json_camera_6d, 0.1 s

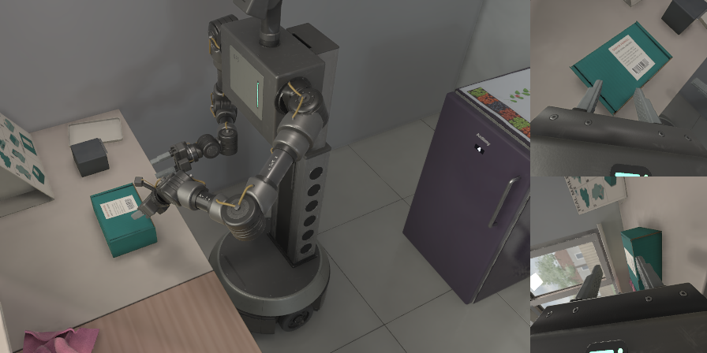R -391 -28 1943, -88 40 -26, 10 68 73, 60. L -405 108 1765, -63 34 70, 42 -61 67, 56. Base. Camera 1457, 3 -73 -69
{"right": {"position": [-0.391, -0.028, 1.943], "rotation": [-0.470, -0.615, 0.633, 0.095, 0.677, 0.729], "gripper": 0.060}, "left": {"position": [-0.405, 0.108, 1.765], "rotation": [-0.656, -0.717, -0.235, 0.423, -0.607, 0.673], "gripper": 0.056}, "base": [0.000, 0.000, 0.000]}

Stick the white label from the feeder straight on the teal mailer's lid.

{"right": {"position": [-0.391, -0.028, 1.943], "rotation": [-0.469, -0.616, 0.633, 0.095, 0.678, 0.729], "gripper": 0.060}, "left": {"position": [-0.379, 0.124, 1.726], "rotation": [-0.655, -0.690, -0.309, 0.342, -0.634, 0.693], "gripper": 0.070}, "base": [0.000, 0.000, 0.000]}
